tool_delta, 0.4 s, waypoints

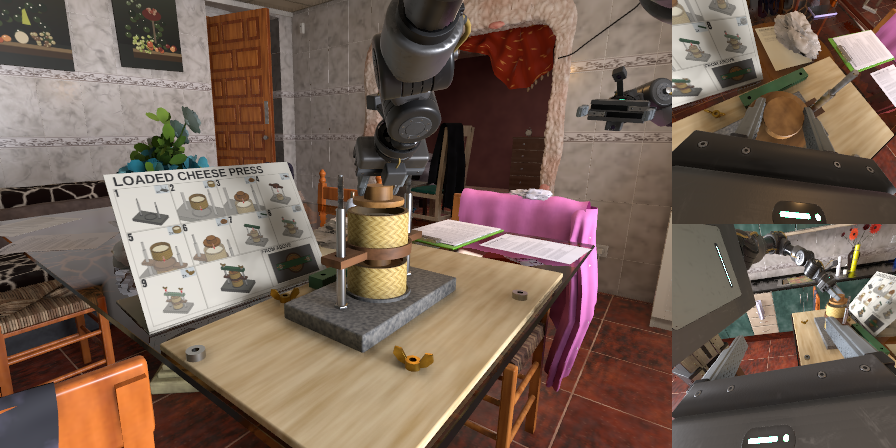R 603 -34 884, -65 10 -75, -76 -10 64, 110. L 76 99 710, -12 63 77, 99 0 15, 51. Base. Camera 337, 0 23 97, 100 1 0

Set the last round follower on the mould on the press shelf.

R500500500 L485500512500500500490 B500500500
